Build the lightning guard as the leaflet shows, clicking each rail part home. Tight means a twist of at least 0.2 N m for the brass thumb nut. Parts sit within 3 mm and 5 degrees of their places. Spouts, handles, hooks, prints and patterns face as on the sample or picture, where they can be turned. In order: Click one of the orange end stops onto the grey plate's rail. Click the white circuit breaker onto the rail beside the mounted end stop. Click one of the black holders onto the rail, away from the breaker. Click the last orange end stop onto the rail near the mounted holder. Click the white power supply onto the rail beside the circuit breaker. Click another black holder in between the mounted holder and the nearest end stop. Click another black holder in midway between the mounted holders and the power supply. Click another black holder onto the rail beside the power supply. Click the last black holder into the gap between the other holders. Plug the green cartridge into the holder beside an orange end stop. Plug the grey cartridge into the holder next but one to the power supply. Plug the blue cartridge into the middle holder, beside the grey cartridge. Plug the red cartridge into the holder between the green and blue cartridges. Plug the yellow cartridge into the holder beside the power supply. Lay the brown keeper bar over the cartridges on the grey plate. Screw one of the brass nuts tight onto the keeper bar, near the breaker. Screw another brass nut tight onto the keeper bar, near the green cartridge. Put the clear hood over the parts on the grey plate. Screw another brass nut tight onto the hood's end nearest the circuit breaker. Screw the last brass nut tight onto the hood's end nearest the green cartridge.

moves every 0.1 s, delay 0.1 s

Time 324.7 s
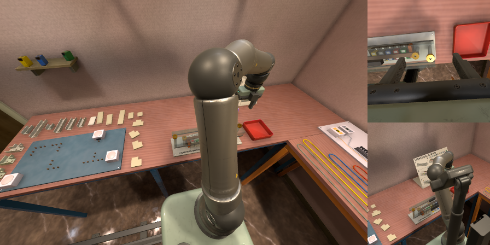C548 R573610372500600500598500520090e512530308 E488549

R500500500
hold
hold
hold
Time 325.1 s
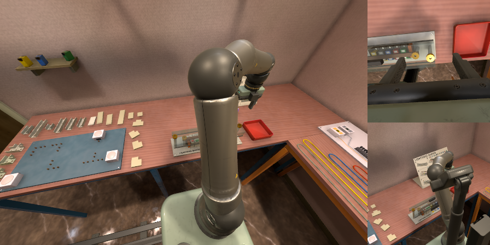C548 R573610372500600500598500520090e512530308 E488549

hold
hold
hold
hold
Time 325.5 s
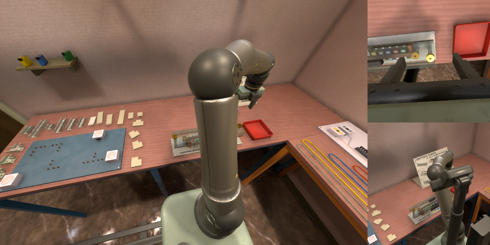C548 R573610372500600500598500520090e512530308 E488549

done
